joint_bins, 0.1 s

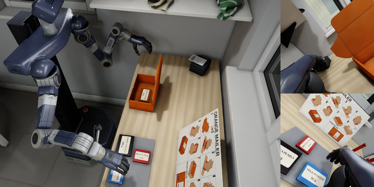R joints 73 64 -51 78 62 -82 -14, 515 -494 907, 0 0 -100, 100 4 0, 83, tips 15 -2 125, 21 96 126, 4 96 125, -13 96 122, -28 97 106. L joints 35 30 -15 127 27 -93 -5, 486 263 976, 42 -4 -91, -90 8 -42, 72, tips 15 -3 124, 21 -91 125, 4 -91 126, -13 -91 121, -27 -89 109. Torso joints 487. Base. Camera 723 -834 1872, -15 63 -76, 97 22 -1

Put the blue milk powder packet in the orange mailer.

129 123 127 128 125 131 126 221 128 128 128 128 128 128 128 128 128 128 128 128 128 128 128 128 128 128 128 128 128 128 194 128 128 128 128 128 128 128 128 128 128 128 128 128 128 128 128 128 128 128
